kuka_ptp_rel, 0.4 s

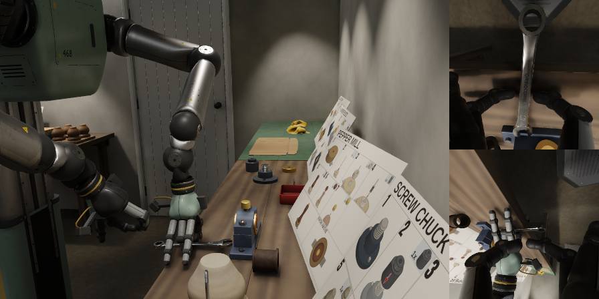R joints 55 68 -121 134 6 -37 -64, 315 -142 88, 38 45 -81, -92 29 -27, 5, tips 0 -12 129, 23 102 129, 0 10 131, -23 101 131. L joints 74 1 -122 88 -53 -21 82, 411 -46 0, 11 -7 -99, 8 100 -6, 27, tips 0 23 127, 23 -103 129, 0 -22 131, -23 -102 129. Torso joints 916. Base. Camera 676 -868 435, -20 96 -21, 98 19 -4

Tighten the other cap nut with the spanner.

R: PTP_REL {A1 -0.07, A2 0.00, A3 -0.03, A4 0.09, A5 0.15, A6 -0.11, A7 -0.15}
R: GRIP(4.3)
L: PTP_REL {A1 0.60, A2 0.40, A3 0.48, A4 1.33, A5 -0.69, A6 -0.46, A7 0.74}
L: GRIP(17.2)
L: SET_thumb({thumb_x 0.0, thumb_y -4.7, thumb_z 0.5})
L: SET_middle({middle_x 0.0, middle_y 5.3, middle_z 0.0})
